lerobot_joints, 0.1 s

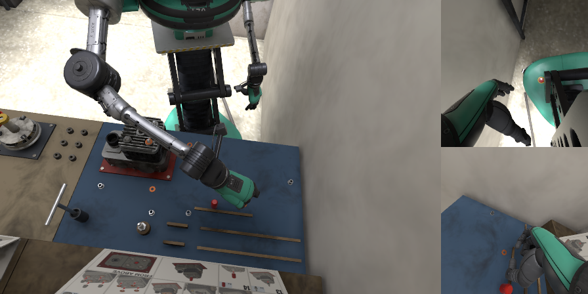R joints 73 19 -72 65 83 -56 -17, 589 17 875, -10 5 -99, 54 84 -1, 12, tips 17 28 106, 17 67 107, 6 44 74, -10 40 66, -21 39 59. L joints -49 5 0 124 0 -75 34, 73 213 636, -60 -27 -76, -63 -43 65, 96, tips 15 12 123, 21 -106 124, 4 -106 125, -13 -107 122, -28 -104 102. Torso joints 269. Base. Camera 779 -118 1522, -46 16 -87, 23 97 6
{"right_j1.pos": 72.5, "right_j2.pos": 19.2, "right_j3.pos": -72.3, "right_j4.pos": 65.0, "right_j5.pos": 82.5, "right_j6.pos": -55.8, "right_j7.pos": -17.5, "right_grip.pos": 13, "right_thumb_x.pos": 17.4, "right_thumb_y.pos": 27.7, "right_thumb_z.pos": 106.3, "right_index_x.pos": 17.3, "right_index_y.pos": 66.6, "right_index_z.pos": 107.5, "right_middle_x.pos": 6.2, "right_middle_y.pos": 43.7, "right_middle_z.pos": 73.9, "right_ring_x.pos": -9.5, "right_ring_y.pos": 40.1, "right_ring_z.pos": 66.1, "right_little_x.pos": -21.2, "right_little_y.pos": 39.3, "right_little_z.pos": 59.2, "left_j1.pos": -48.6, "left_j2.pos": 4.9, "left_j3.pos": -0.1, "left_j4.pos": 123.9, "left_j5.pos": 0.5, "left_j6.pos": -75.3, "left_j7.pos": 34.1, "left_grip.pos": 100, "left_thumb_x.pos": 15.1, "left_thumb_y.pos": 12.0, "left_thumb_z.pos": 123.1, "left_index_x.pos": 21.1, "left_index_y.pos": -105.7, "left_index_z.pos": 124.2, "left_middle_x.pos": 4.0, "left_middle_y.pos": -106.2, "left_middle_z.pos": 125.3, "left_ring_x.pos": -12.6, "left_ring_y.pos": -106.9, "left_ring_z.pos": 121.5, "left_little_x.pos": -28.1, "left_little_y.pos": -104.4, "left_little_z.pos": 102.2, "t1.pos": 269.0, "forward.pos": 0.0, "left.pos": 0.0, "turn_left.pos": 0.0}

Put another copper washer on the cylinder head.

{"right_j1.pos": 71.2, "right_j2.pos": 12.5, "right_j3.pos": -73.4, "right_j4.pos": 55.9, "right_j5.pos": 79.4, "right_j6.pos": -50.8, "right_j7.pos": -19.0, "right_grip.pos": 13, "right_thumb_x.pos": 17.4, "right_thumb_y.pos": 27.6, "right_thumb_z.pos": 106.3, "right_index_x.pos": 17.0, "right_index_y.pos": 67.3, "right_index_z.pos": 108.2, "right_middle_x.pos": 6.2, "right_middle_y.pos": 43.8, "right_middle_z.pos": 74.1, "right_ring_x.pos": -9.5, "right_ring_y.pos": 40.0, "right_ring_z.pos": 65.7, "right_little_x.pos": -21.1, "right_little_y.pos": 39.4, "right_little_z.pos": 59.3, "left_j1.pos": -48.6, "left_j2.pos": 4.8, "left_j3.pos": -0.1, "left_j4.pos": 123.9, "left_j5.pos": 0.4, "left_j6.pos": -75.3, "left_j7.pos": 34.2, "left_grip.pos": 100, "left_thumb_x.pos": 15.1, "left_thumb_y.pos": 12.0, "left_thumb_z.pos": 123.1, "left_index_x.pos": 21.1, "left_index_y.pos": -105.7, "left_index_z.pos": 124.2, "left_middle_x.pos": 4.0, "left_middle_y.pos": -106.2, "left_middle_z.pos": 125.3, "left_ring_x.pos": -12.6, "left_ring_y.pos": -106.9, "left_ring_z.pos": 121.5, "left_little_x.pos": -28.1, "left_little_y.pos": -104.4, "left_little_z.pos": 102.2, "t1.pos": 269.0, "forward.pos": 0.0, "left.pos": 0.0, "turn_left.pos": 0.0}
